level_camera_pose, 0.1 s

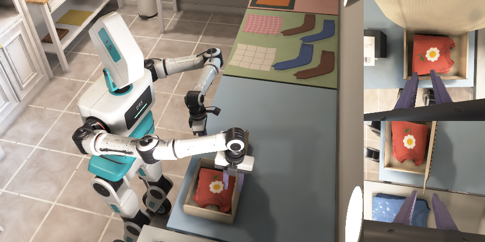R 112 1136 816, 0 100 0, 95 0 -30, 39. L 21 1225 1100, 14 98 -15, -14 -13 -98, 31. Base. Camera 1452, -5 69 72, 100 7 0
R528784454500600500595500470039 L505806525514598485486487402031 B500500500

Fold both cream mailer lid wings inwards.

L506806525514598485487487402031
